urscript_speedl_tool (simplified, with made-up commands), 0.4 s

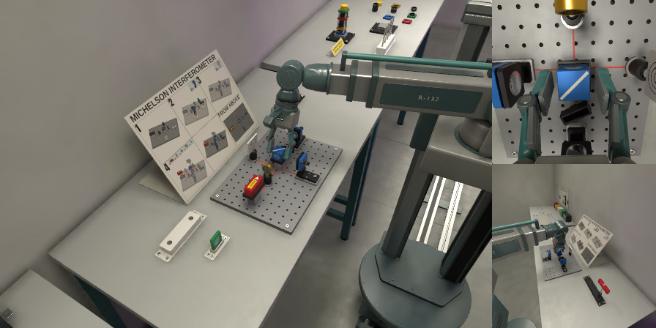R 58 718 818, -15 96 -25, -86 0 52, 46. Base. Camera 800, -4 68 73, 100 6 0

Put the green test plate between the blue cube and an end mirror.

speedl(in_tool([0.012, 0.001, -0.051, 0.00, 0.00, 0.00]), a=5)
rq_move(133)
set_base([0.000, 0.000, 0.000])
